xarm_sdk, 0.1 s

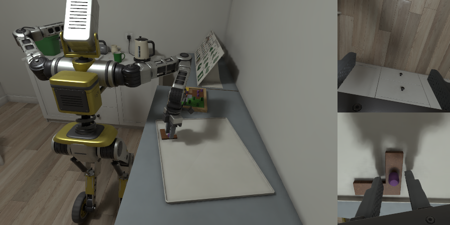R -66 -422 31, -6 9 -99, -87 -49 0, 34. L 469 254 195, 0 0 -100, 0 100 0, 110. Base. Camera -833 -462 644, 84 5 -54, 9 -99 4
right.set_servo_cartesian([-65.6, -422.4, 31.1, 179.7, 6.1, -60.7])
right.set_gripper_position(263)
left.set_servo_cartesian([469.3, 253.6, 194.7, -180.0, 0.1, -180.0])
left.set_gripper_position(850)
base.move(0.0, 0.0, 0.0)

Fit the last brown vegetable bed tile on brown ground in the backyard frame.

right.set_servo_cartesian([-65.6, -422.4, 27.1, 179.7, 6.0, -60.6])
left.set_servo_cartesian([469.2, 253.7, 194.6, -180.0, 0.0, -180.0])
base.move(-0.1, 0.0, 0.0)
